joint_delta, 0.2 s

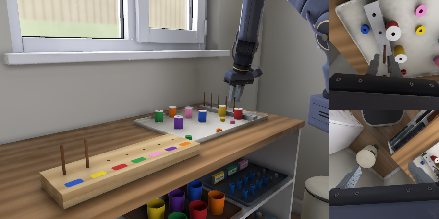R joints -45 27 -9 102 -13 64 43, 377 -10 291, 0 0 -100, 0 100 0, 110. L joints 9 45 -2 99 -49 25 46, 532 292 77, 25 7 -97, -28 96 0, 22. Torso joints 541. Base. Camera -527 665 289, 97 -8 -23, -8 -100 0

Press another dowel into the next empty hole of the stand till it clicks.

R500499500500500501500500 L500525489494484480518478 B500500500
